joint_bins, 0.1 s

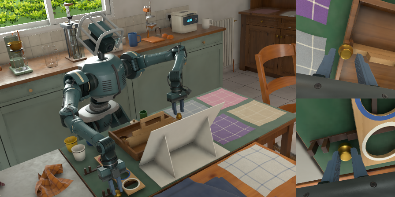R joints 82 42 -87 41 -94 73 -167, 630 -456 29, 19 -5 -98, 23 97 0, 22. L joints 106 37 -107 99 -82 78 -132, 483 147 110, 7 -2 -100, -21 -98 1, 39. Torso joints 302. Base. Camera 1496 -1046 901, -66 63 -41, 71 69 -9

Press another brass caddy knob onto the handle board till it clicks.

128 128 128 128 128 128 128 0 132 131 131 128 132 133 125 91 128 128 128 128
